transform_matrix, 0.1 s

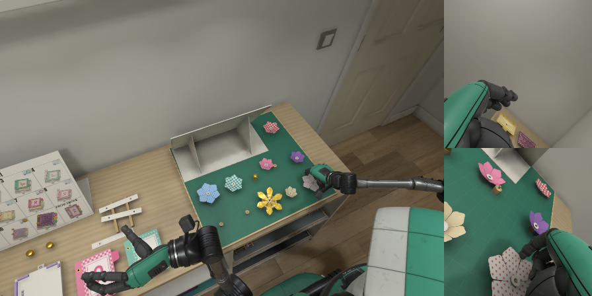R 469 -203 853, 8 -9 -99, 100 3 8, 46, tips 15 5 124, 15 88 126, 6 43 71, -10 40 62, -22 40 57. L 382 527 1248, 73 67 -14, 65 -74 -16, 96, tips 15 12 123, 21 -106 124, 4 -106 125, -13 -107 122, -28 -104 102. Base. Camera 141 351 1829, 54 -23 -81, -42 -91 -2
right matrix: -0.020 0.997 0.077 0.469 0.995 0.027 -0.094 -0.203 -0.096 0.075 -0.993 0.853; gripper: 0.046; thumb: 0.015 0.005 0.124; index: 0.015 0.088 0.126; middle: 0.006 0.043 0.071; ring: -0.010 0.040 0.062; little: -0.022 0.040 0.057
left matrix: 0.210 0.652 0.729 0.382 -0.026 -0.741 0.671 0.527 0.977 -0.160 -0.139 1.248; gripper: 0.096; thumb: 0.015 0.012 0.123; index: 0.021 -0.106 0.124; middle: 0.004 -0.106 0.125; ring: -0.013 -0.107 0.122; little: -0.028 -0.104 0.102
base: 0.000 0.000 0.000

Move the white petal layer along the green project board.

right thumb: 0.015 0.004 0.124; ring: -0.010 0.040 0.063; little: -0.021 0.040 0.057
left matrix: 0.210 0.652 0.729 0.383 -0.026 -0.741 0.671 0.527 0.977 -0.160 -0.139 1.248
